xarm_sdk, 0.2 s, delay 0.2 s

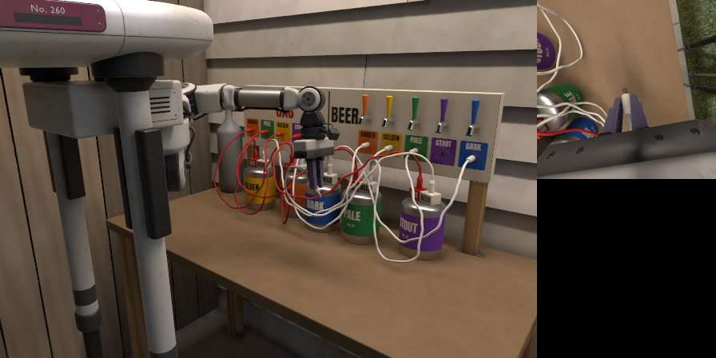R 651 -103 229, -6 -14 -99, -100 8 5, 14. Base. Camera -215 -724 539, 71 65 -27, 67 -74 -1
arm.set_servo_cartesian([651.4, -103.2, 229.2, 177.0, -8.3, -94.0])
arm.set_gripper_position(110)
base.move(0.0, 0.0, 0.0)

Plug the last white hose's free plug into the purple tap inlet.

arm.set_servo_cartesian([693.8, -200.5, 288.5, 177.1, -25.9, -64.0])
arm.set_gripper_position(2)
base.move(0.1, 0.0, 0.0)
